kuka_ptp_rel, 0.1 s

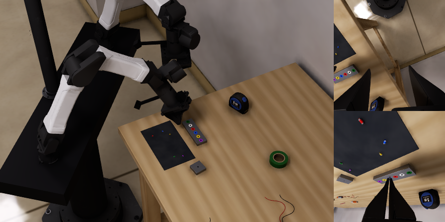R joints 39 29 99 25 112 37, 440 -45 54, 56 -3 -83, 5 100 0, 2. L joints 27 21 87 70 91 46, 354 118 141, 4 1 -100, -32 95 -1, 75. Camera 765 -1341 1497, -19 67 -72, 97 24 -3

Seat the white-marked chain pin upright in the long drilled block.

R: PTP_REL {A1 0.43, A2 -0.85, A3 2.77, A4 -5.63, A5 0.08, A6 -3.55}
R: GRIP(0.0)
